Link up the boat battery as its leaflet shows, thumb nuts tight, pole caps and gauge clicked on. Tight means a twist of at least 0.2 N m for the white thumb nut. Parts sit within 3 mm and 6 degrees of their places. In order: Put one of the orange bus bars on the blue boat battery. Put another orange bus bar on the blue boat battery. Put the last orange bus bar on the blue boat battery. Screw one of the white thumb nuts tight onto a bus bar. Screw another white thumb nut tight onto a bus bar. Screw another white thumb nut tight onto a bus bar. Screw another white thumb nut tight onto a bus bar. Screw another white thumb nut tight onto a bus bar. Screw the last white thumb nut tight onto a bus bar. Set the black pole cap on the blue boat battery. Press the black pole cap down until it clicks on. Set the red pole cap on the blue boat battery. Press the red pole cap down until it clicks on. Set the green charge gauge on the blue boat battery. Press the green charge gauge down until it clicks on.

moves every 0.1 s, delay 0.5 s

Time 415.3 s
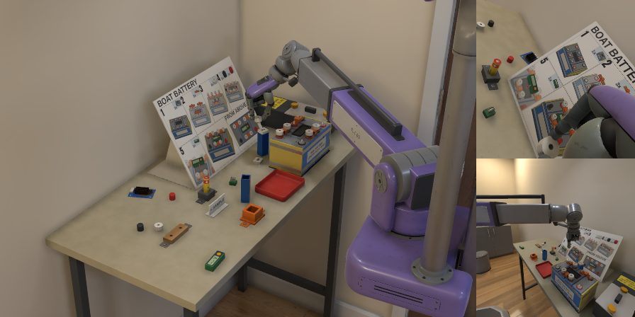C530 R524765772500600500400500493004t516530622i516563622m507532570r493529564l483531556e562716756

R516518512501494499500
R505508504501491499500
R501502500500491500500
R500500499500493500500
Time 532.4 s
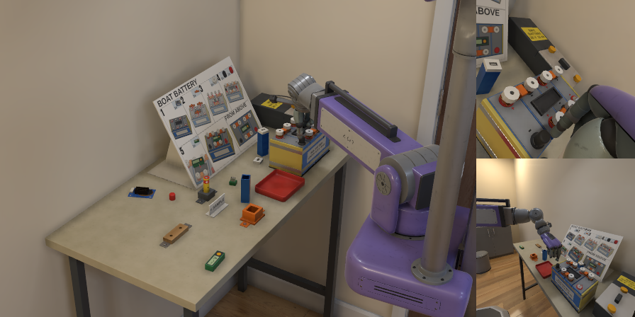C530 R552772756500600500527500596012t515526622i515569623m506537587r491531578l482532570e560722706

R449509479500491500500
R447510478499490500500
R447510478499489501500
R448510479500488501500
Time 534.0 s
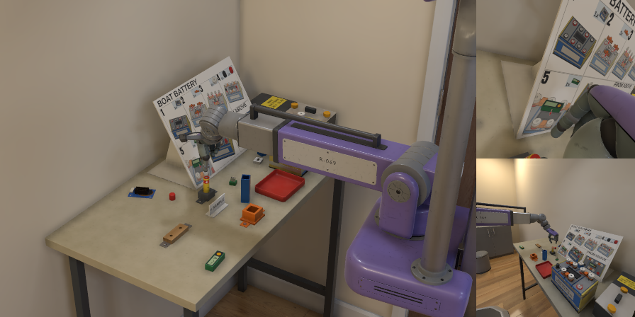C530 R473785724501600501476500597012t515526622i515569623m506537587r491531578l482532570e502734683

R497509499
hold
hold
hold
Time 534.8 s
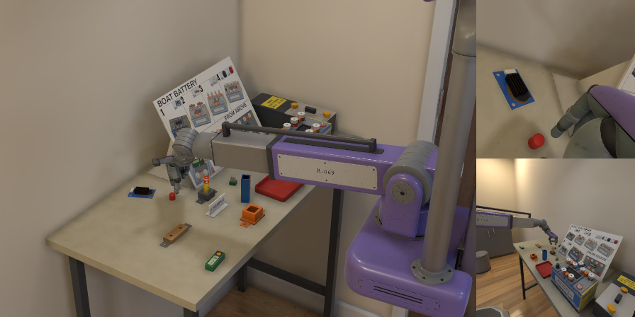C530 R457797717501600500467500595012t515526622i515569623m506537587r491531578l482532570e491743680

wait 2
R498502505
R495506510
R494511511500500501500
R495515508
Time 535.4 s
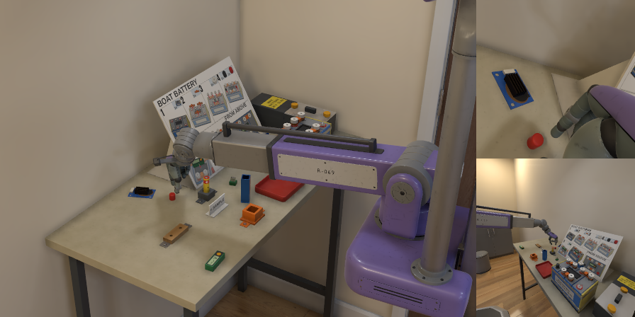C530 R457796718500600500467500595012t515526622i515569623m506537587r491531578l482532570e492743681

R497517504
R500515501
R501510500
R501506500
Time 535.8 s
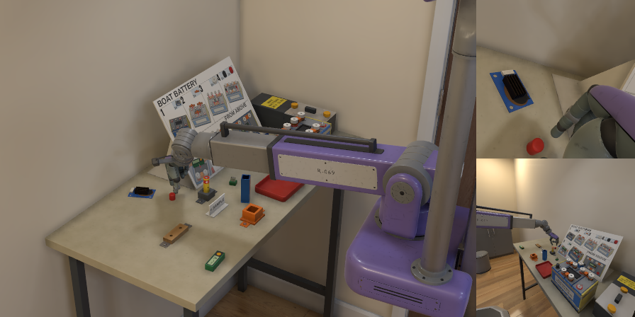C530 R455799721500600500467500595012t515526622i515569623m506537587r491531578l482532570e490745684

hold
R501500500
Rt500501500
Rt500504500i500497500
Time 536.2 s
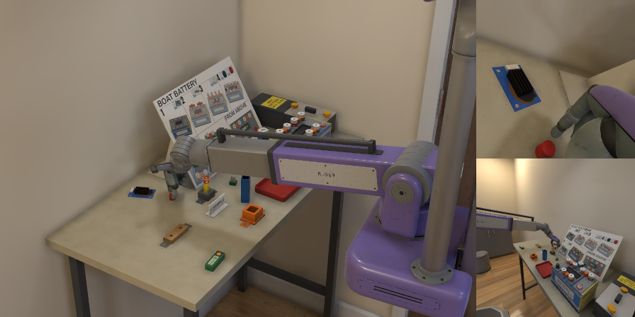C530 R454806722500600500467500595012t515526622i515569623m506537587r491531578l482532570e489751685

hold
Rt500504500i501497500
Rt500503500i501496499
Rt500503500i501496499
Rt500503501i500498500
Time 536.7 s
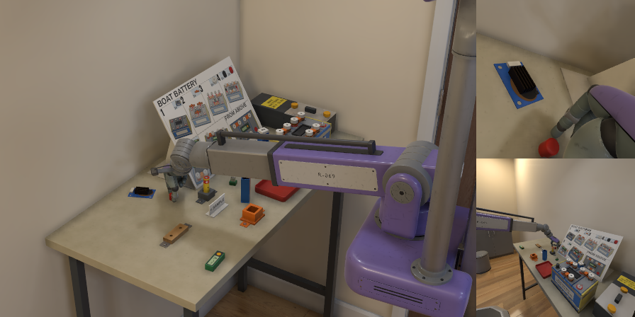C530 R454807722500600500467500595011t515528622i515569623m506537587r491531578l482532570e489752685

Rt499501500i499502500
Rt500503499i500502500m500499499r500500499
Rt501508497i501496499m500498496r500499496l501500497
R501498500t502515495i502487497l502499496
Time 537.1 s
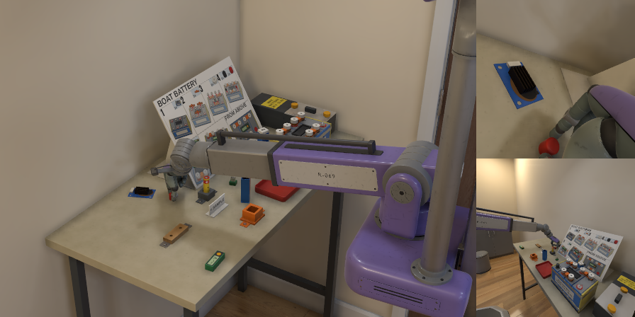C530 R454807722500600500467500595004t515532622i516564622m506537587r491531578l482532570e489752685

R501493500t501513496m500498496r500499496
R501487500m500498496r500499496l502500496
R501483500m500498496r500499496l502500496
R501482500m501499496r500499496l501499496
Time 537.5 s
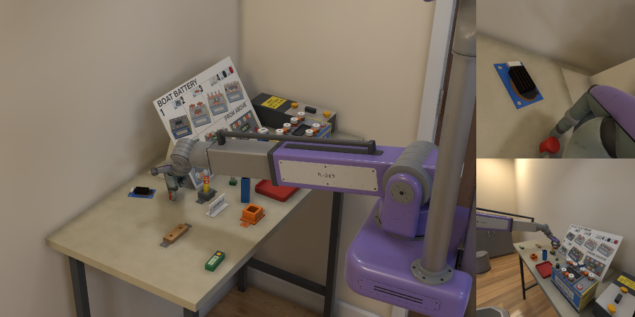C530 R454807722500600500467500595002t515534621i516565622m506536586r491531578l482532570e489752685

R501487500m501499496r500499496l501499496
Rm500499496r500499496l500499496
Rm500499496r500499496
Rm500499496r500499496l500500498
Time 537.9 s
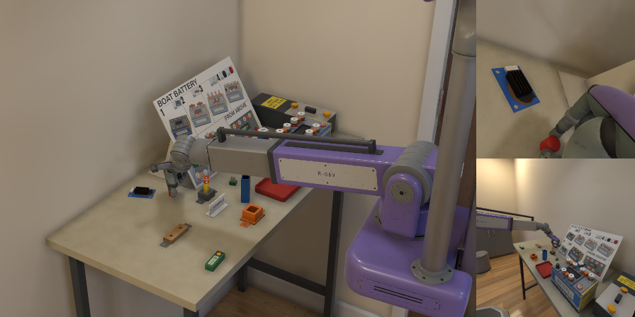C530 R454802722500600500467500595000t516536621i516564622m506534581r492530573l484531564e489748685

R502497500m500499496r500500496l500501499
R507490498500501500500
R514481497501502499500m500500497r500500497l500501499
R524474502501503499500
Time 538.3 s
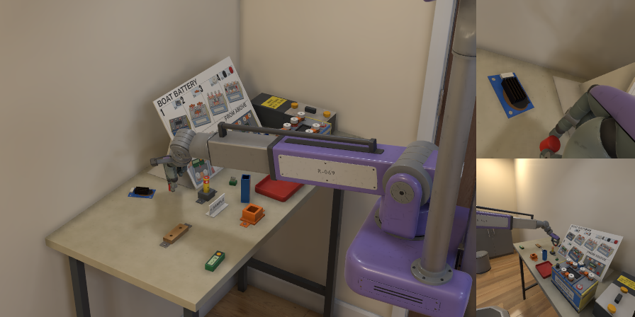C530 R454799722500600500467500595000t515536621i516564622m507532576r492529569l484530559e489745685

R533470509501503500500m500501498r500500497
R541471518
R546475525500501500500
R548478529
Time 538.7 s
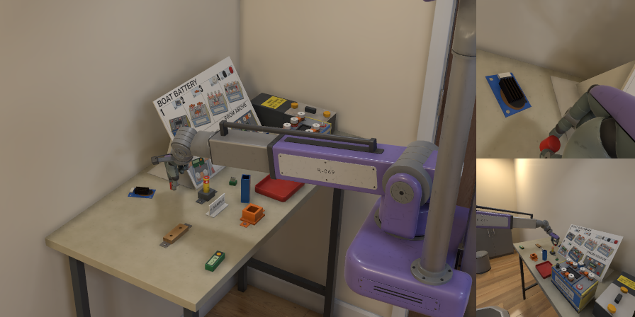C530 R457795721500600501469499595000t515536621i516564622m507532572r492529566l483531557e491742683

R547481530500501500500
R548482531
R549485530501501500500
R550487530
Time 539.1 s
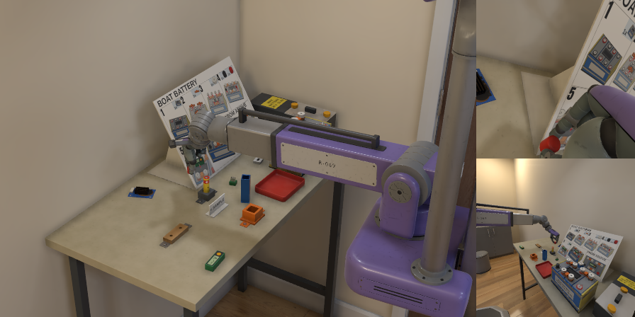C530 R474783728500600501472499596000t515536621i516564622m507533570r492528565l483531556e506732688

R549489530500501499500
R548490531
R549490532500501500500
R549490531
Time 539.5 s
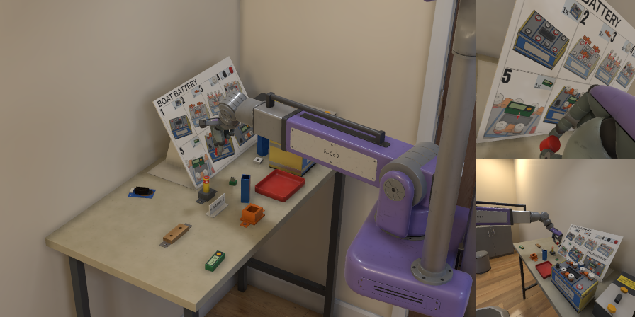C530 R495776741500600501473498596000t515536621i516564622m507533570r492528564l483531556e524726697

R549490531501501500500
R549491531
R550493532
R549498531
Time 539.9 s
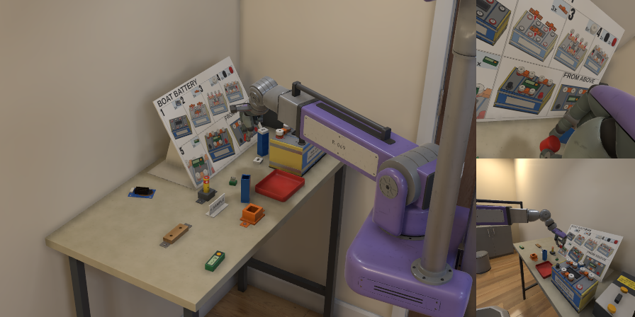C530 R516772755500600501474499596000t515536621i516564622m507533570r492528564l483531556e542722708

R549501531500501500500
R549502531
R549501532
R543503528501501500500
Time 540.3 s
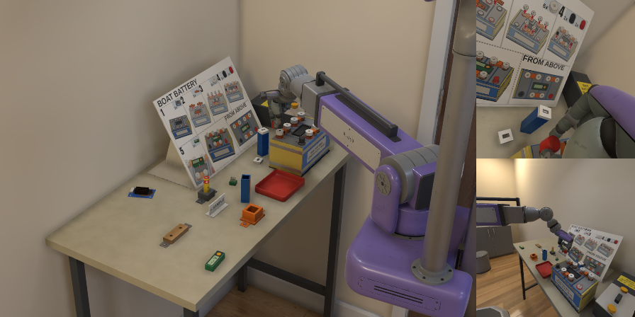C530 R538768769499600501474498597000t515536621i516564622m507533570r492528564l483531556e559720719

R537505523
R527509516
R519512511
R511510506
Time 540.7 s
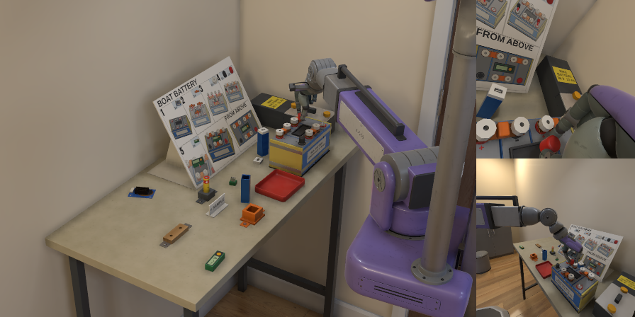C530 R559769783499600501475499597000t515536621i516564622m507533570r492528564l483531556e576720732

R506507503
R502504501
hold
hold
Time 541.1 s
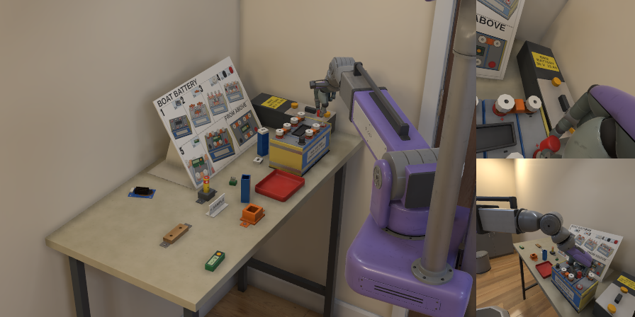C530 R572773791499600501475498597000t515536621i516564622m507533570r492528564l483531556e587723739

hold
hold
hold
R499499499
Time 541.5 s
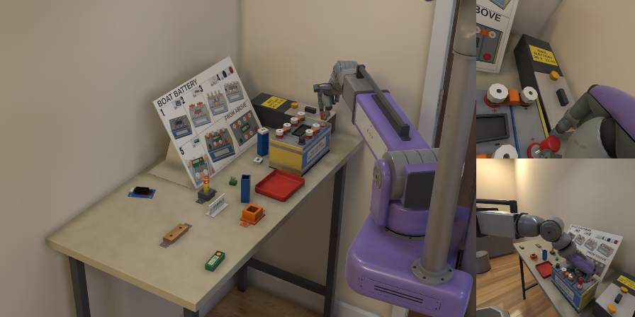C530 R573775792499600502476498597000t515536621i516564622m507533570r492528564l483531556e588725740

R499499498
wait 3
R500503501499500499500
R499506501498500499500
R499508500
R500508500
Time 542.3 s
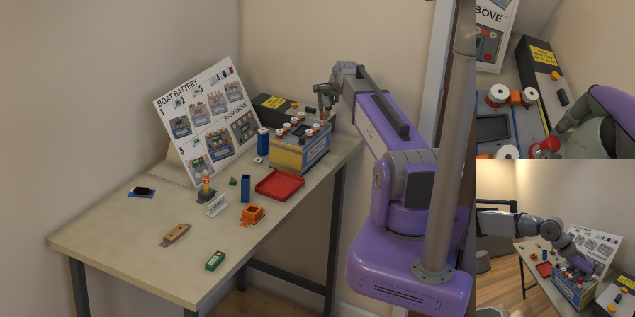C530 R573775791499600502476498597000t515536621i516564622m507533570r492528564l483531556e588725739

R500507500
R500506499
R500503499
hold
hold
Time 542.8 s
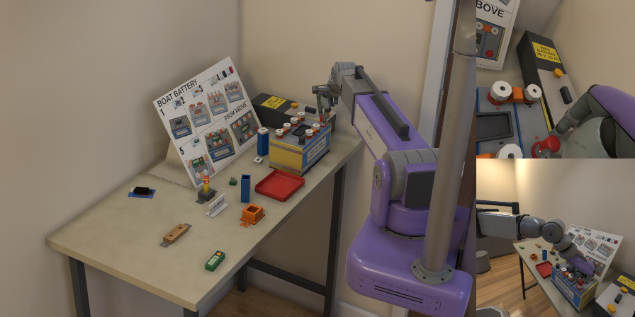C530 R573778792500600500476500597000t515536621i516564622m507533570r492528564l483531556e587728741

Rt500508497i501491498
Rt500503499i500497499r500500499
Rt500499500i500501500r500501500
Rr499500500
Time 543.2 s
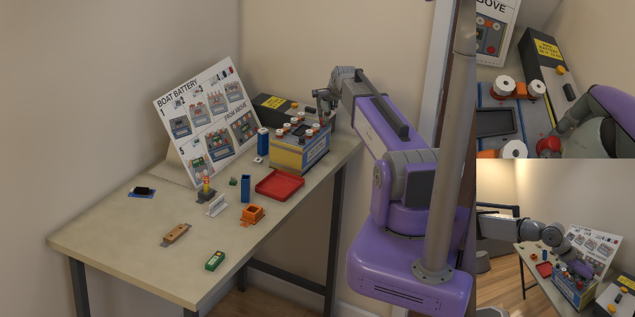C530 R573780792500600500476500597000t515536621i516564622m507533570r492528564l483531556e587729741

Rt500499500i500501500r500500499
Rt500499500i500501500r500500499
Rt500498500i500502500
hold
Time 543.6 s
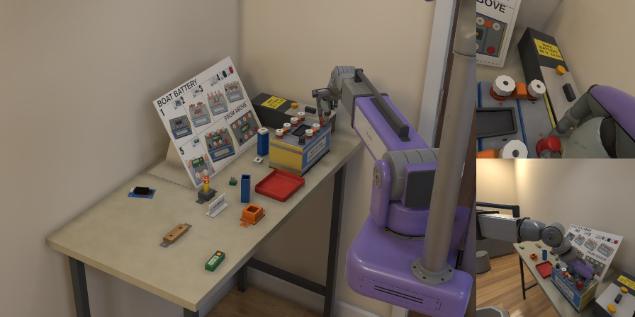C530 R573780792500600500476500597000t515535621i515565622m507533570r492529565l483531556e587729741

Rt500497500i500502500m500500503r500500502l500500502
R500494500t500494500i500502500m500502505r500500505l500499505
R500488499m500502507r499501509l500500507
R502487495m500500508l500501510
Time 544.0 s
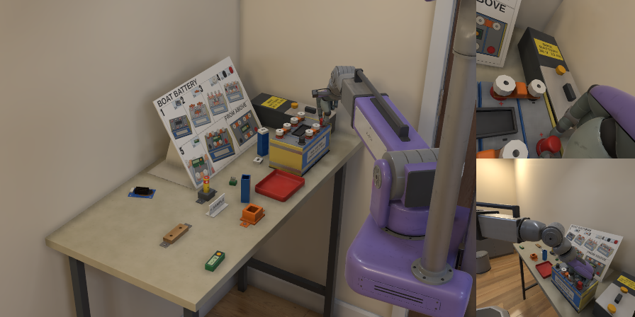C530 R573780792500600500476500597001t515534621i516567622m507533570r492529565l483531556e587729741

R503489492t500498500m499501509r500502506
R504493488m499502505r500502504
R504498486m499503505
R503501490m500501503r500501502l500501502
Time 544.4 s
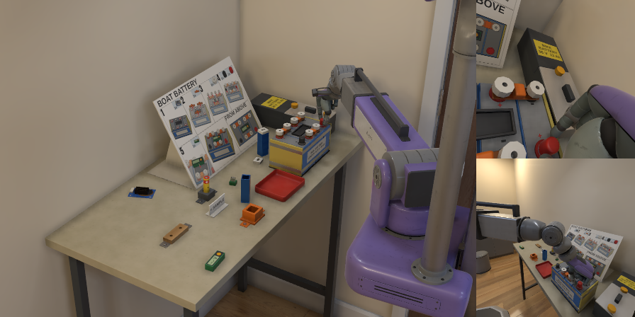C530 R573778792500600500476500597009t515528622i516569622m507534575r492529570l483530561e587727741

R501503496i499500501m500501504l500501502
R500505499m500500502l500501502
R500506499l500500502
R500508498
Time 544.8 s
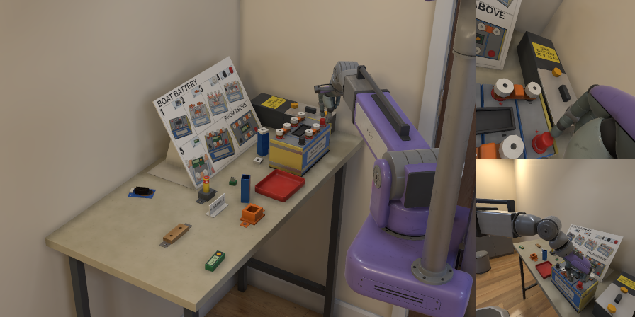C530 R575775787500600500476500597011t515527621i516569622m506536583r492531577l483532568e589725736

R501511498
R501513498
R500513499i500499500
R500514500
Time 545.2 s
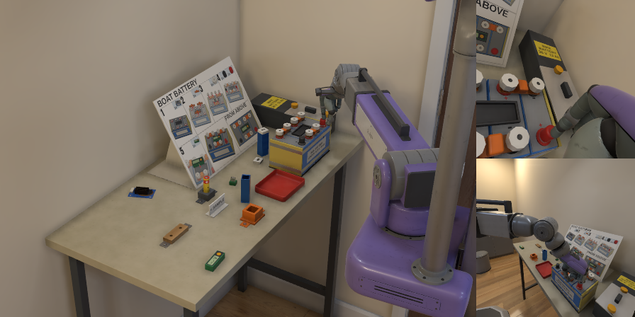C530 R575776786500600501476499597011t515527622i515569623m506536586r492532578l482532570e589726735

Ri501497500
hold
hold
R500506501i501496499
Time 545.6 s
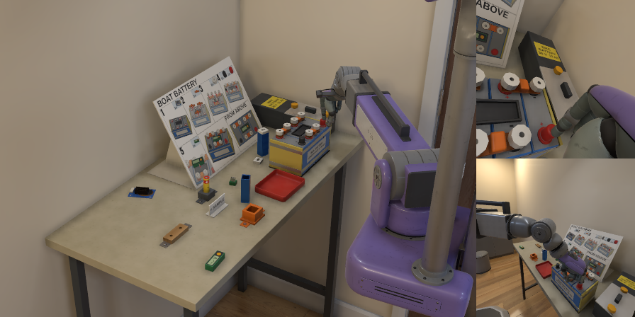C530 R575776785499600503476497597012t515527622i515571623m506536586r492532579l482532570e589727734

R500498503
R499493503
R499489501
R500489499i499502501
R500491499
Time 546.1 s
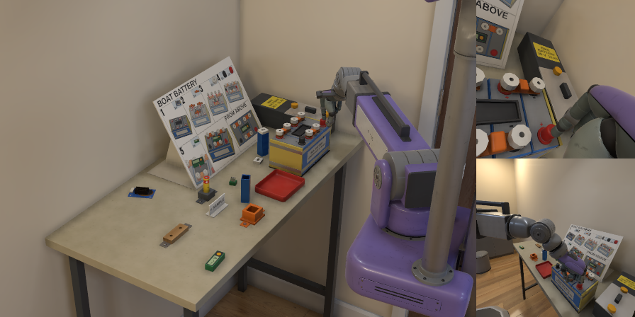C530 R575776785499600503476497597012t515526622i515571623m506536586r492532579l482532570e589727734

hold
hold
R500499500
hold
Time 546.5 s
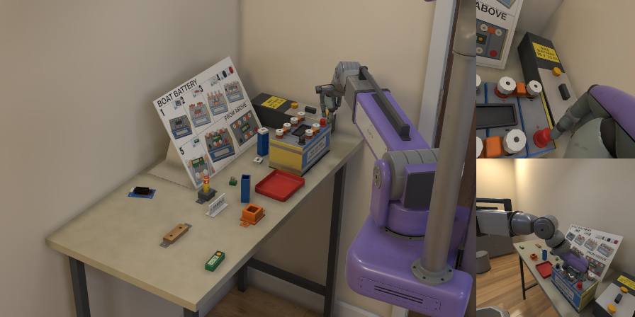C530 R575773786500600500476500597010t515526622i515567622m506536586r492532579l482532570e589723735

R499498498t500499500i500501500
R496491494t500495500i500505500
R491483488500501500500t500492500i500508500
R480484476500504500500t500489501i500510500
R468490466500507500500t500489501i500511500
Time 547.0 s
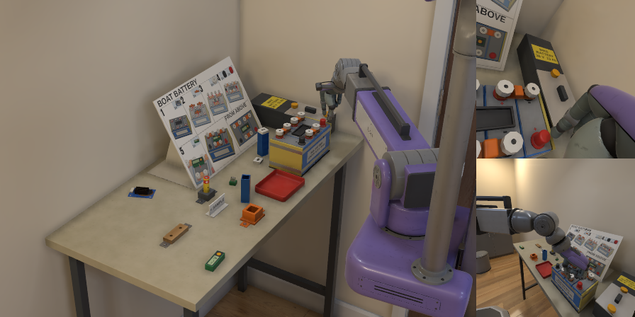C530 R575772786500600500476500597011t515526622i515569623m506536586r492532579l482532570e589722735

R459498461500509500500t500488500i500511499
R454503460500512500500t500488500i500511499
R453507460499514500500t500488499i500511498
R453509461499515500500t500491500i500509498
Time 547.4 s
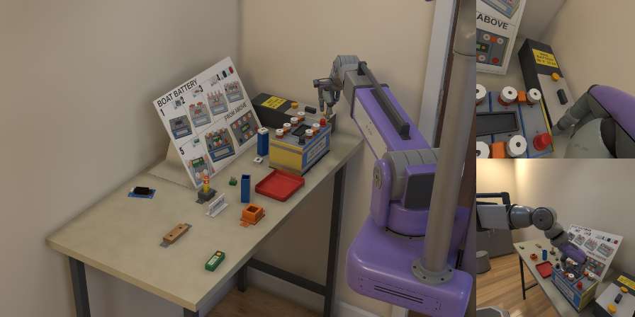C530 R570766781500600500478500598022t515519622i515576623m506536586r492532579l482532570e585718730

R452510461500516500500
R453509461500516500500
R455509459499517501500
R457510458499516501500
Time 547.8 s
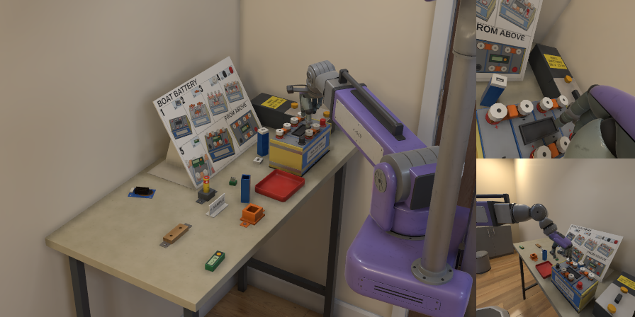C530 R551767764500600500495500600044t514505622i515590622m506536586r492532579l482532570e566719713

R459511455499515500500
R461510453499514500500
R464510450499512501500
R468511448499510501500
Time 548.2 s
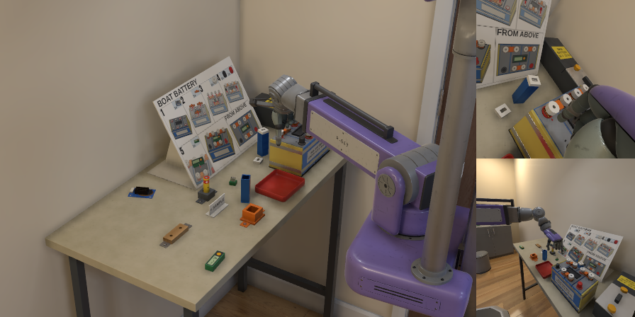C530 R531772746500600500520499598051t515500622i515595621m506536586r492532579l482532570e544722698

R473511447499506500500
R476511444498503500500
R480511442
R483510442
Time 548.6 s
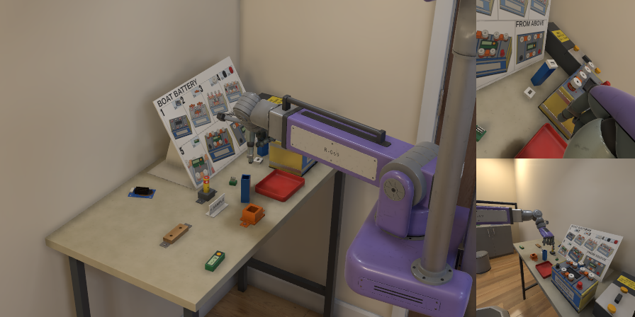C530 R513776726500600501540499592051t515500622i515595621m506536586r492532579l482532570e525726683

R486510441
R488510440
R489510439
R490510440
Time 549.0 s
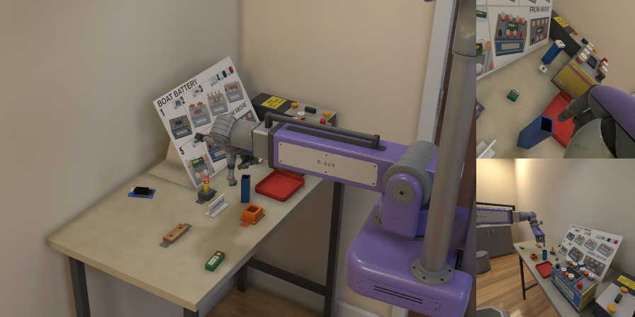C530 R502781702501600501546499589051t515500622i515595621m506536586r492532579l482532570e515730663

R490510440
R489511440
R488511447498500500500
R489510455
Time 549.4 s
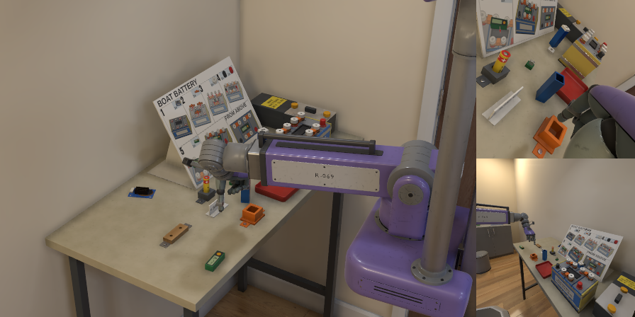C530 R496785676500600501546499589051t515500622i515595621m506536586r492532579l482532570e511733642

R491511467
R492512477
R494510487
R497507494
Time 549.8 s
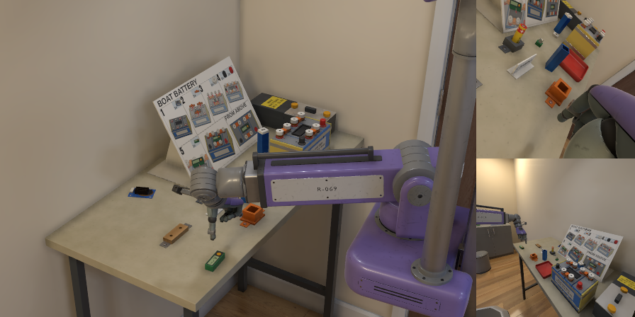C530 R491790650500600502546499589051t515500622i515595621m506536586r492532579l482532570e507737622

R499504498
hold
hold
hold
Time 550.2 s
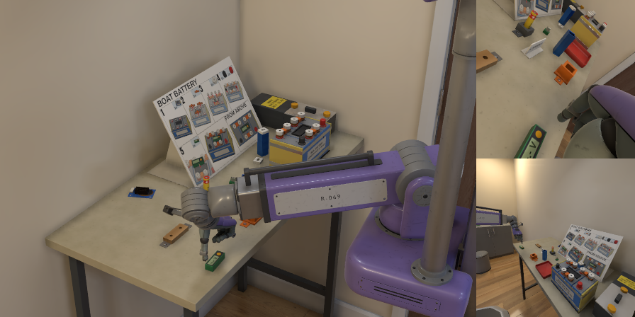C530 R487794639500600501546499589051t515500622i515595621m506536586r492532579l482532570e503741614

hold
hold
R502499502
hold
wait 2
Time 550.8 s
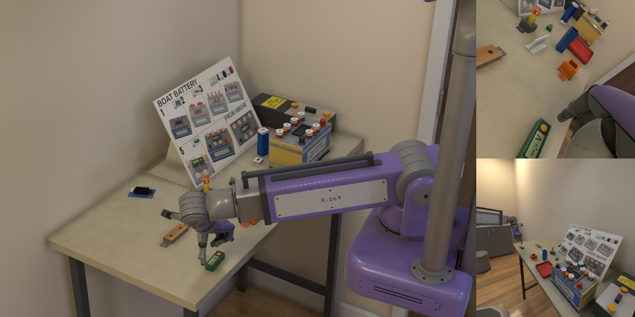C530 R487796638500600500546500589051t515500622i515595621m506536586r492532579l482532570e502741613

R503503507
R504507513
R504512514
R503516511
R502517506
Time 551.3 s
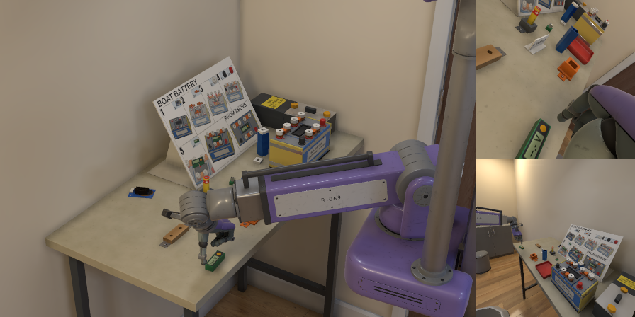C530 R487796639500600500546500589051t515500622i515595621m506536586r492532579l482532570e503741613

R502515502
R501510501
R501506501
hold
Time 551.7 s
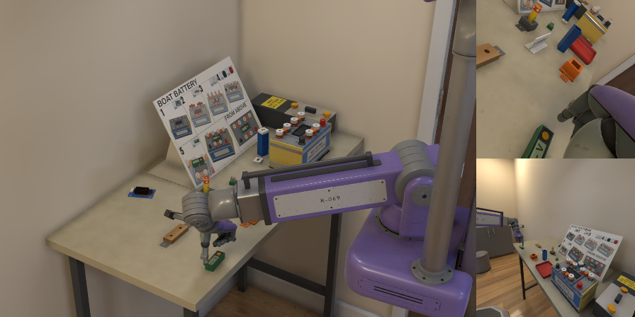C530 R489801644500600500546500589051t515500622i515595621m506536586r492532579l482532570e504746618

R501500500
Rt500501500i500498501
Rt500505500i500495501
hold
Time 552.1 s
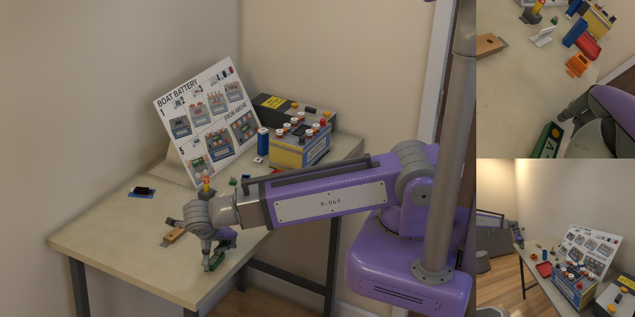C530 R489806644500600500546500589051t515500622i515595621m506536586r492532579l482532570e504750618

Ri500496501
Rt500503500i500497501
Rt500503500i500497501
Ri500496501
Rt501503500i500495501
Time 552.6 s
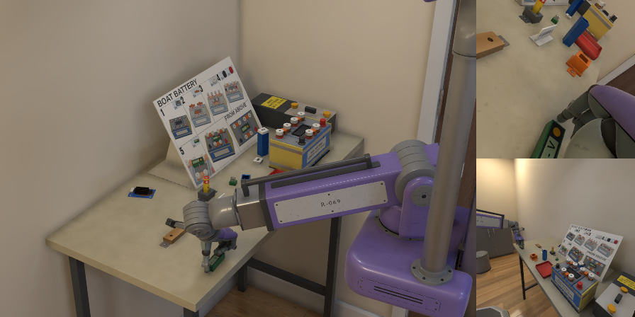C530 R489806644500600500546500589047t514502622i515592622m506536586r492532579l482532570e504750618

Rt500499500i500499500
Rt500504500i500495501m500500499r500499498l500500499
Rt500511500i500491501m500498496r500499496l501499497
Rt501514499i501487500l501499496
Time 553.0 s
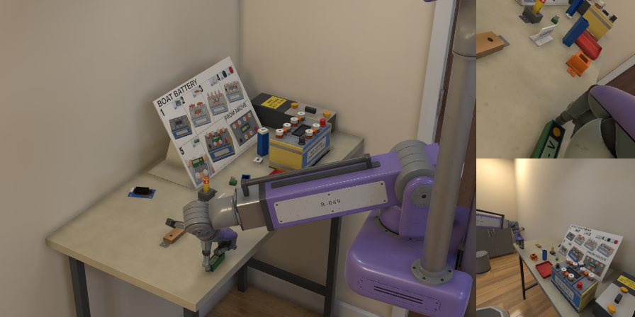C530 R489806644500600500546500589042t515506622i515588622m506536586r492532579l482532570e504750618

Rt501514499m500498496r500499496l502499496
R501494501t501516498i501486500m500498496r500499496l502499496
R501488501m501499496r500499496l501500496
R501482501m501499496r500499496l501499496
R501481501m500499496r500499496l501499496
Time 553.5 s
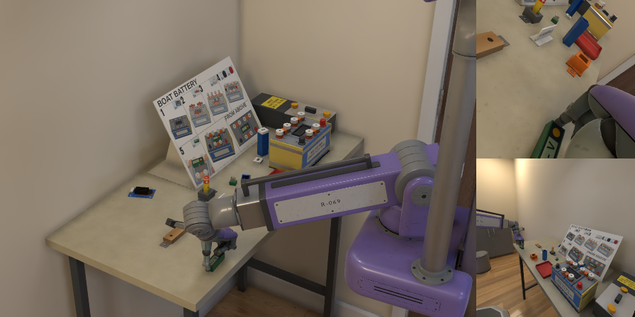C530 R489806644500600500546500589039t515506622i515585623m506535583r492531576l483531567e504750618

R500488501t500514499m500499496r500499496l500500497
Ri500484500m500499496r500499496
Rm500499496r500499496l500501499
Rt501514499m500500496r500500496l500501498
